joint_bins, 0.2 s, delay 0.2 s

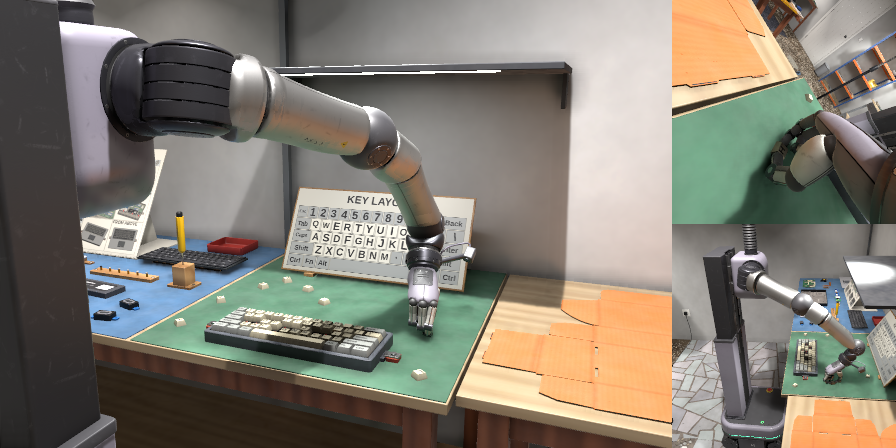R joints 79 29 39 39 126 86 -12, 455 -346 -1, 0 0 -100, -98 -22 0, 7, tips 14 24 91, 15 50 92, 5 37 62, -8 33 55. Torso joints 807. Base. Camera -497 -587 421, 89 39 -22, 40 -92 -1

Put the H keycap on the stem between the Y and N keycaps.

128 128 128 127 128 128 128 0 128 128 128 128 128 128 128 128 126 128 128 127 128 128 128 128
